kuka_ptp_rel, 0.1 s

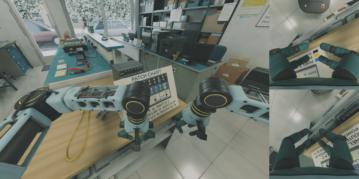R joints 105 68 -91 133 97 -94 -10, 368 -221 971, 10 -3 -99, 26 97 0, 23, tips 19 -20 131, 19 20 131, -19 20 131, -19 -19 131. L joints 91 19 -78 118 93 -101 9, 332 -2 971, 6 0 -100, 0 100 0, 23, tips 19 20 109, 19 -19 109, -19 -19 109, -19 19 109. Torso joints 637. Base. Camera 140 1 1352, 80 2 -60, 2 -100 0

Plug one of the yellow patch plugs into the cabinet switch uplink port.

R: PTP_REL {A1 0.01, A2 -0.05, A3 0.01, A4 0.00, A5 0.01, A6 -0.01, A7 0.05}
R: GRIP(23.5)
L: PTP_REL {A1 -0.01, A2 0.05, A3 0.01, A4 0.05, A5 0.00, A6 0.01, A7 0.00}
L: GRIP(27.5)
L: SET_thumb({thumb_x 0.0, thumb_y 3.6, thumb_z 5.9})
L: SET_index({index_x 0.0, index_y -4.0, index_z 5.9})
L: SET_middle({middle_x 0.0, middle_y -4.8, middle_z 5.9})
L: SET_ring({ring_x 0.0, ring_y 4.8, ring_z 5.9})
